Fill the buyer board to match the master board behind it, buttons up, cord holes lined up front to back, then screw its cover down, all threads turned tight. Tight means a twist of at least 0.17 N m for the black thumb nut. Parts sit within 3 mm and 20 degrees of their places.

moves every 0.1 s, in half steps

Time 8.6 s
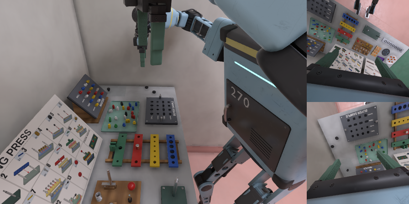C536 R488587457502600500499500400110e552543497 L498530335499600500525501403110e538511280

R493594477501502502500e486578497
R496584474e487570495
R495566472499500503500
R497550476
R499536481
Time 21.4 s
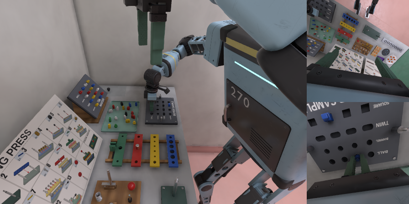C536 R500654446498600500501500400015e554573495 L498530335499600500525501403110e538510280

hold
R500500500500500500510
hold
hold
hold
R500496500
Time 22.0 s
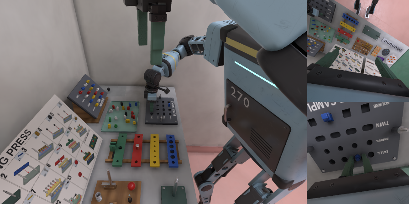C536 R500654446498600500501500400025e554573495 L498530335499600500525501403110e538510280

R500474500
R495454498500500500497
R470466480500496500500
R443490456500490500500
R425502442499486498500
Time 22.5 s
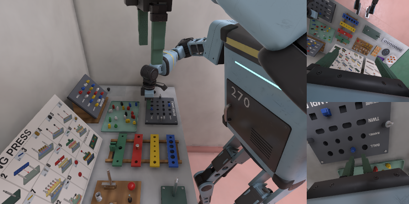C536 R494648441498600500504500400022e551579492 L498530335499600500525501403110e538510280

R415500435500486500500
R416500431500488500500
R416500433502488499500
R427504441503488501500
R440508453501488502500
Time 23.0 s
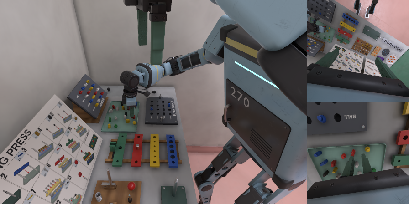C536 R472648423500600500517500401022e533597470 L498530335499600500525501403110e538510280

R466506475
R491502493
hold
hold
R500500500500498500500
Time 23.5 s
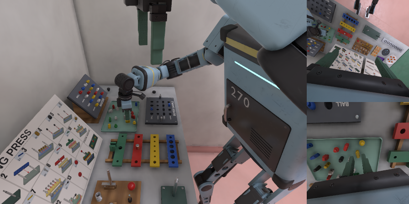C536 R468649419499600500520500402022e529598466 L498530335499600500525501403110e538510280

hold
R500510500500502500500
R501528502500504500500
R501534502500504500500
R500524500
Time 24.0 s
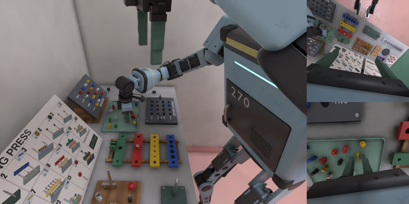C536 R468653419499600500519500402022e530600465 L498530335499600500525501403110e538510280

R499510498
hold
hold
R500500500500500500478
hold
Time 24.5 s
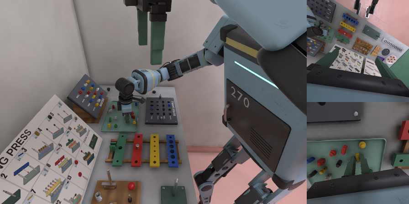C536 R468655419499600500518500402012e530600465 L498530335499600500525501403110e538510280

hold
hold
R500494500500498500500
R500464500497492499500
R503436503497484499500
R519448510497474497500
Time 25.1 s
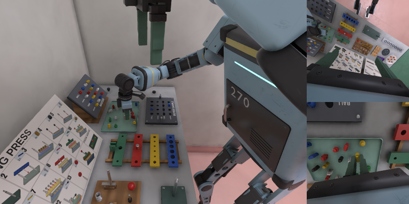C536 R468647419499600499524499403011e529598467 L498530335499600500525501403110e538510280

R537480517497468497500
R548498523496466495500
R552498526496464495500
R554498528495464498500
R554500528495464498500
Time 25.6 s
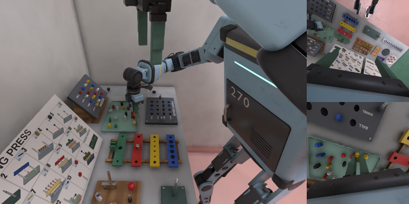C536 R479644425503600496551495414011e537591478 L498530335499600500525501403110e538510280

R554500528495464498500
R554500526495464498500
R554500526495464498500
R554500528492466497500
R554500528493466499500
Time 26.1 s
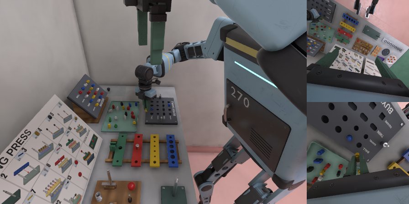C536 R495645434507599492579490440011e547579490 L498530335499600500525501403110e538510280

R554500528493464499500
R554500528493464499500
R554500526493466499500
R554500526493466499500
R554500526492466501500
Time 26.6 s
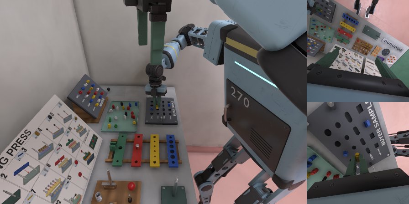C536 R508645440510599489594487468011e552556497 L498530335499600500525501403110e538510280

R547500524492466501500
R539504521492466501500
R522520511494472500500
R508536503496480500500
R502528499497490499500
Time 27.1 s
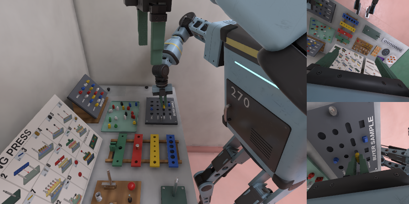C536 R518648445513598486599487498011e552546497 L498530335499600500525501403110e538510280

hold
hold
hold
R499508498
R499516498498500501500
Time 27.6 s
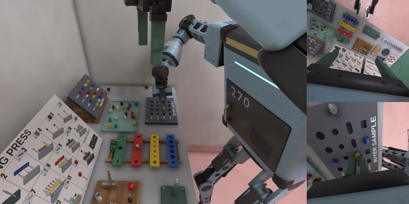C536 R518651445513598486599487500011e552549497 L498530335499600500525501403110e538510280

R496514502
R494506507
R497506503507500506500
R498508501515500516500
R500508500518500518500
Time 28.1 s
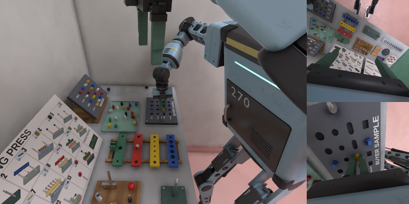C536 R518653445508599490600492500011e552551497 L498530335499600500525501403110e538510280

R501506497518500518500
R501504497512500513500
R500502500503500503500
R500502500
hold
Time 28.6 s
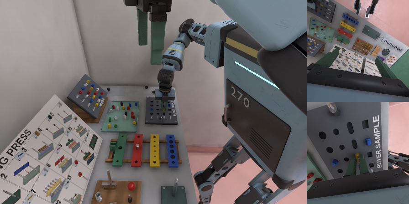C536 R518654445499600499600501500011e552553497 L498530335499600500525501403110e538510280

R500502500500500500510
R500502500500500500508
hold
hold
R501494497
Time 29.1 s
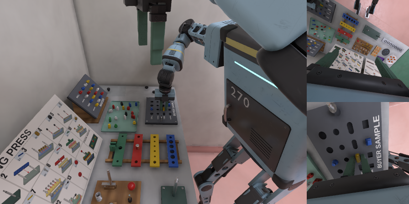C536 R518654445499600499600501500019e552553497 L498530335499600500525501403110e538510280

R502472499
R495454498500500500509
R470466480500498500500
R443492461500494500500
R426504450500492500500e498646484
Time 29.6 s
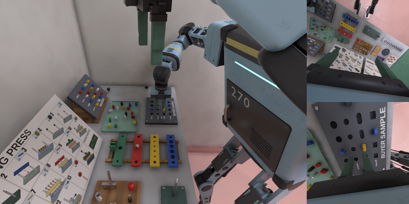C536 R510648439499600499600501502028e552558497 L498530335499600500525501403110e538510280

R417504445500492500500
R414500442501494502500
R416500441503494501500
R416500441503492501500
R416502443501492502500
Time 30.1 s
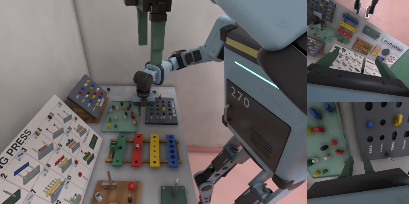C536 R487648423500600500600500509028e542590482 L498530335499600500525501403110e538510280

R426506450500494500500
R442508459500494500500
R467506477
hold
R500500500
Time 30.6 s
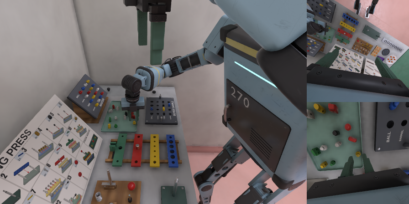C536 R477649416500600500599500513028e532597470 L498530335499600500525501403110e538510280

hold
R500504500
R500518500
R501532502
R501530502
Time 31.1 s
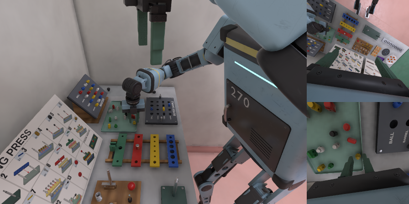C536 R477653416500600500599500513028e533598469 L498530335499600500525501403110e538510280

R500516500
R500506500
R500502500
hold
R500500500500500500472
hold
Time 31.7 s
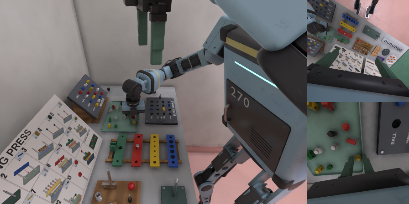C536 R477655416500600500599500513027e533599469 L498530335499600500525501403110e538510280

hold
hold
R500494500
R500464500500508500500
R501436502500516500500
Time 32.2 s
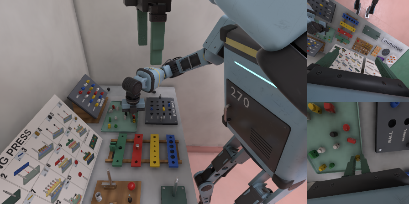C536 R477652416500600500599500510016e533598470 L498530335499600500525501403110e538510280

R509450516500524500500
R517480532500530500500
R521496541500534500500
R521498546500536500500
R523500547499536498500
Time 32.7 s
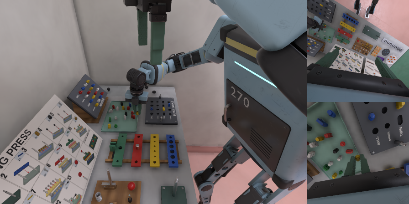C536 R481645424499600500598501481016e538594477 L498530335499600500525501403110e538510280

R523500547499534498500
R523500547500534500500
R523500547500534500500
R523500547500534500500
R523500547500534500500
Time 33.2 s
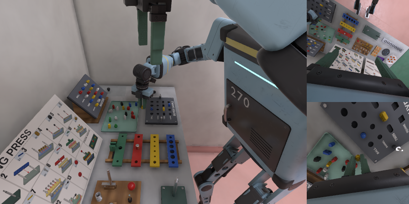C536 R488645439499600500585501448016e547586487 L498530335499600500525501403110e538510280

R523500547499536498500
R524500549499536498500
R522502549502534499500
R523500547502534499500
R523500547500534500500
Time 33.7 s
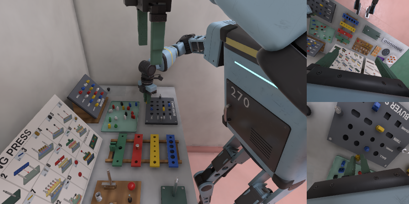C536 R494645452499600500563501422015e554571495 L498530335499600500525501403110e538510280

R523500545500532500500
R522500543500532500500e463352500
R522500543500534500500e462362485
R520498544500536500500e481410484
R518502538500536500500
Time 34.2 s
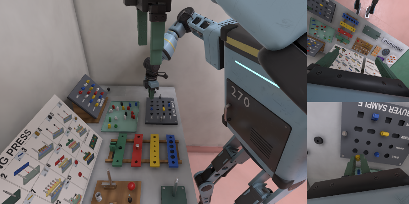C536 R499645463499600501538501408015e548539495 L498530335499600500525501403110e538510280

R511518521498528501500
R501532508500518500500
R503530501500512500500
R500512500500504500500
hold
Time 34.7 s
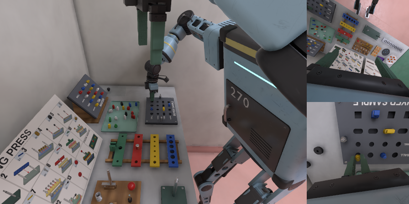C536 R500650466499600500522500402015e549542496 L498530336499600500525501403110e538511280

hold
R500508500501502502500
R497518499500502504500
R497520499
R500514500
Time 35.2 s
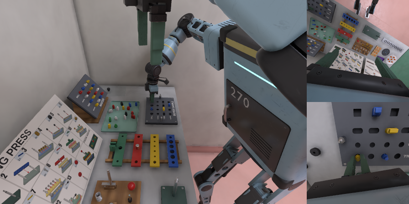C536 R500653466497600500521500402015e550546496 L498530335499600500525501403110e538511280

R500508500
hold
hold
hold
R500502500500500500510
hold
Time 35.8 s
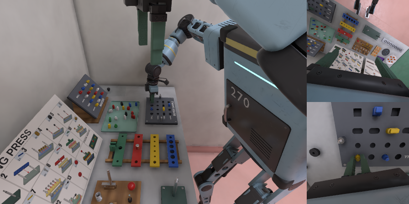C536 R500654466497600500521501402023e550547497 L498530335499600500525501403110e538511280

hold
hold
R500484500
R500458500
R487456495500504500500
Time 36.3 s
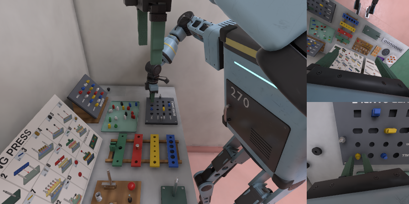C536 R500650466497600500521501402025e548541496 L498530336499600500525500403110e538511280

R469480487500512500500
R454498482499516498500
R448504482499516498500
R448502482500516500500e527652491
R446502479501516502500
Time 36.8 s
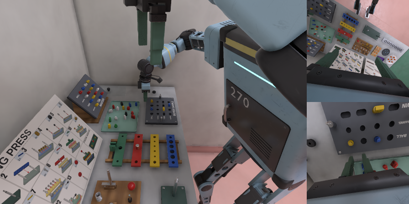C536 R489648461498600499508500400025e554568496 L498530336499600500525500403110e538511280

R436500474501516502500
R424502468500520500500
R413500466502524499500
R410500465502524499500
R418502469500524500500
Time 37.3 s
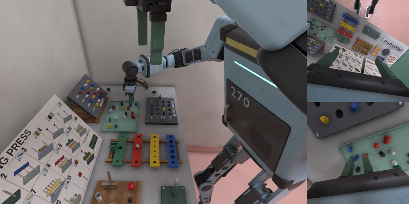C536 R468648452499600500488500401025e540590481 L498530336499600500525500403110e538510280

R430506472500524500500
R453508480500518500500
R480504493501510502500
R496502502
hold
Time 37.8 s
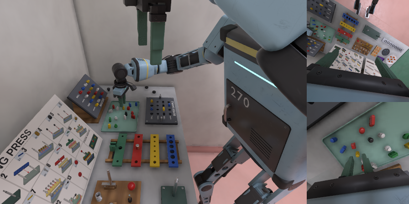C536 R457649448499600500474500403025e531594472 L498530335499600500525501403110e538510280

hold
R500518500
R500534500
R502532499
R501516502
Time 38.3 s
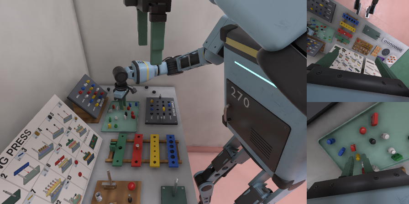C536 R457653448499600500474500403025e532596471 L498530335499600500525501403110e538510280

R500506500
hold
hold
R500500500500500500474
hold
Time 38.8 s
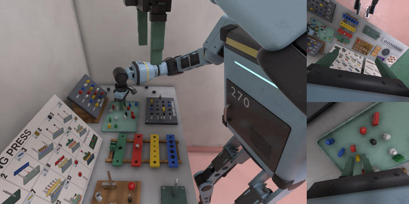C536 R458655448499600500474500403018e532596470 L498530335499600500525501403110e538510280

hold
hold
R500480500499496498500
R500444500499490498500
R519436503497482497500
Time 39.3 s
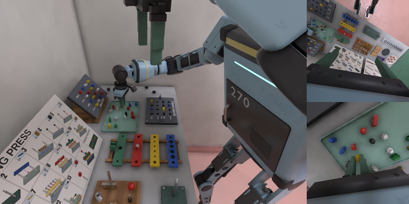C536 R458651448500600500477499403012e531594472 L498530335499600500525501403110e538510280

R554466506493472494500
R584492509493466494500
R598498514493466494500
R603500514491468495500
R605500514490468496500e566418566
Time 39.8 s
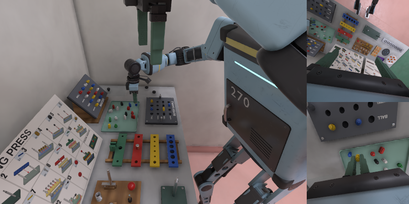C536 R479644451504600495507494400012e546585487 L498530336499600500525501403110e538510280

R600500513490468496500e546382561
R590500513491472495500e523362545
R581502508491474495500
R575500508490472497500e478344500
R573502509490470497500e480370489
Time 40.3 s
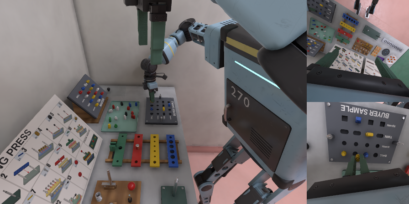C536 R503645454510599489535486407012e550548497 L498530335499600500525500403110e538510280

R549516508490476497500e491450493
R520536502493482499500
R503528503496488500500
R499512503
hold
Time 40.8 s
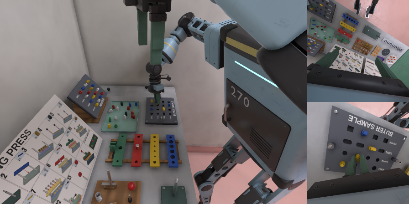C536 R509650456513598485548481415012e550545497 L498530336499600500525501403110e538510280

R499500498
hold
R500508500
R499514498501498502500
R496512502501496502500
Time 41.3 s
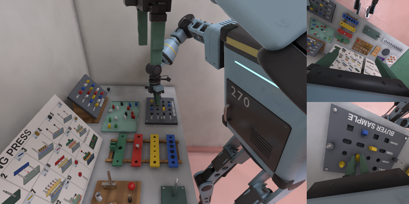C536 R509651455512598486549481415012e551548497 L498530335499600500525501403110e538510280

R496506506
R498506505505500507500
R498508501512500513500
R500508500519500516500
R501508497521500520500
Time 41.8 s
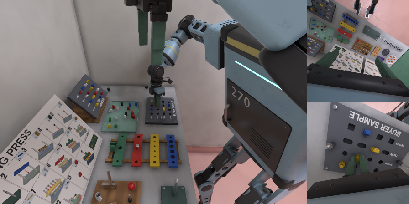C536 R509653456507599492551490414012e551548497 L498530335499600500525501403110e538510280

R501504497512500514500
hold
hold
R500500500500500500510
R500500500500500500509
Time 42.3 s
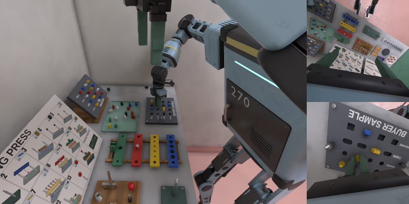C536 R509654455498600500551501414017e550547497 L498530335499600500525501403110e538510280

hold
hold
hold
R500478500
R500454500500500500507
R478462489500494500500
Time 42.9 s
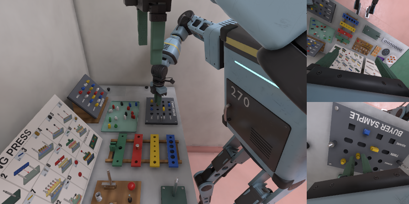C536 R509649455498600499551501414023e549540496 L498530336499600500525500403110e538510280

R456488477500484500500
R445504475502480499500e529634512
R436504474502482499500e526664496
R431502468500482500500
R424500462501478502500
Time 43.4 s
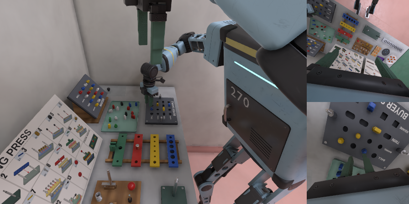C536 R494647448499600499564500423028e553572495 L498529336499600500525501403110e538510280

R415504457502476499500
R408504455500474500500
R419506460500474500500
R439506471503478501500
R468504485501488502500
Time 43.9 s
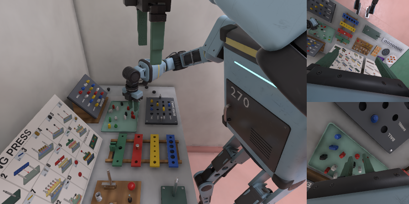C536 R473649437500600500580500440028e538592478 L498530335499600500525500403110e538510280

hold
hold
hold
hold
R500520500
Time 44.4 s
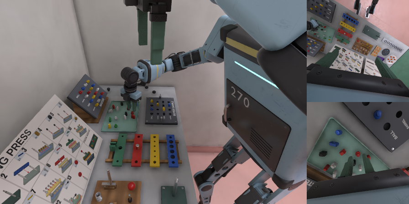C536 R472649437499600499581500441028e538593478 L498530335499600500525501403110e538510280

R501540502
R503536501
R500518500
hold
hold
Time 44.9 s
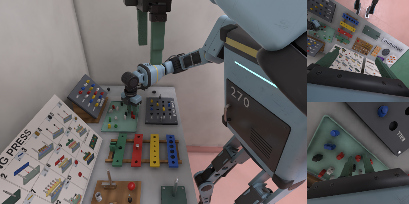C536 R472655437499600500581500441028e538595477 L498530335499600500525501403110e538510280

R500500500500500500472
hold
hold
hold
R500494500
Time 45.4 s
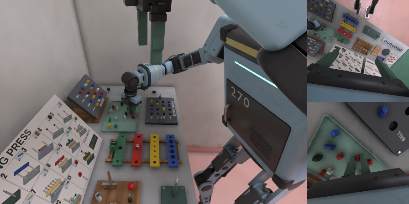C536 R472655437500600500581500441016e538595477 L498530335499600500525501403110e538510280

R500464500500506500500
R506436500500514500500
R536448498500522500500
R569478496500526500500
R588496494499528498500
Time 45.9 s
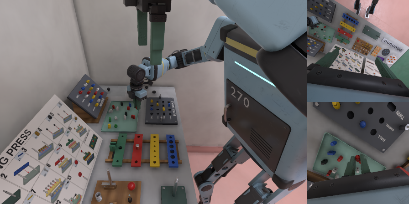C536 R479645436499600500571501430015e542590482 L498530335499600500525501403110e538510280

R597500495499530498500
R588502494499530498500
R573504494499528498500
R542522498499524498500
R515536500500518500500
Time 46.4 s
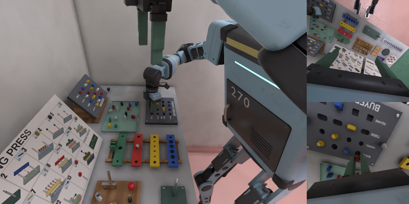C536 R500648436499600500548500413015e553583491 L498530335499600500525501403110e538510280

R500526500
hold
R500502500
hold
hold
hold
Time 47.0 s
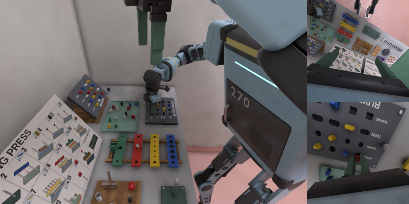C536 R500651435499600500547500412015e554585490 L498530335499600500525501403110e538510280

R500508500500502500500
R500518500
R500518500498502501500
R498512501
hold
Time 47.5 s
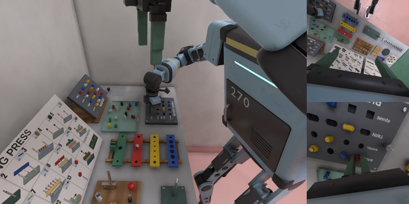C536 R500654436499600499545500411015e555586490 L498530335499600500525501403110e538510280

hold
hold
R500500500500500500510
hold
hold
hold
